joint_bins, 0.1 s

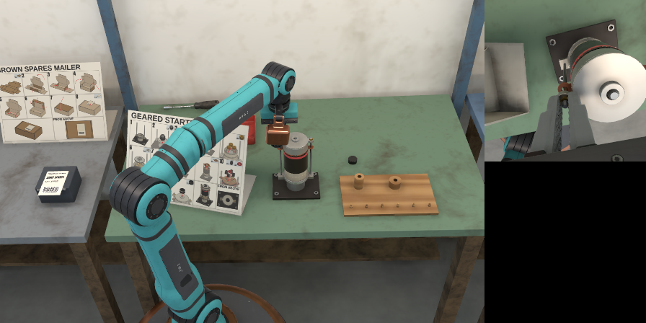R joints 59 -13 105 0 88 143, 299 -399 228, -1 0 -100, -37 -93 0, 9. Base. Camera -961 81 1391, 71 -20 -68, -33 -94 -7

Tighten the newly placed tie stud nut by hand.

127 129 128 127 129 129 56 128 128 128
